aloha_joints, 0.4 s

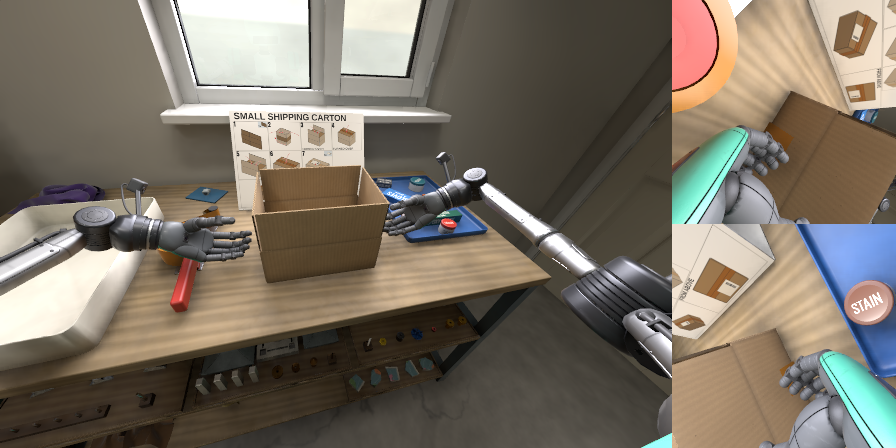R joints 71 51 -48 55 123 -85 60, 611 -282 103, -17 99 -1, 47 7 -88, 61, tips 15 9 124, 21 85 125, 4 85 126, -12 85 122, -27 87 109. L joints 74 47 -67 78 136 -57 74, 602 78 111, -15 -97 18, -39 23 89, 63, tips 15 -8 124, 21 -85 125, 4 -86 125, -13 -85 122, -28 -88 109. Torso joints 161. Base. Head -14 25. Camera 193 -22 433, 75 -22 -62, -24 -97 6
[1.298, 0.823, -1.175, 1.354, 2.372, -0.996, 1.299, 0.65, 0.015, -0.008, 0.124, 0.021, -0.085, 0.125, 0.004, -0.086, 0.125, -0.013, -0.085, 0.122, -0.028, -0.088, 0.109, 1.235, 0.894, -0.836, 0.961, 2.138, -1.484, 1.049, 0.64, 0.015, 0.009, 0.124, 0.021, 0.085, 0.125, 0.004, 0.085, 0.126, -0.012, 0.085, 0.122, -0.027, 0.087, 0.109, 0.161, 0.000, 0.000, 0.000, -0.246, 0.442]

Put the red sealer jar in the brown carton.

[1.300, 0.863, -1.167, 1.401, 2.399, -1.067, 1.129, 0.65, 0.015, -0.008, 0.124, 0.021, -0.086, 0.125, 0.004, -0.086, 0.125, -0.013, -0.085, 0.122, -0.028, -0.087, 0.109, 1.268, 0.984, -0.852, 1.155, 1.968, -1.411, 0.905, 0.63, 0.015, 0.009, 0.124, 0.021, 0.085, 0.125, 0.004, 0.085, 0.126, -0.012, 0.084, 0.122, -0.027, 0.087, 0.109, 0.160, 0.000, 0.000, 0.000, -0.246, 0.442]
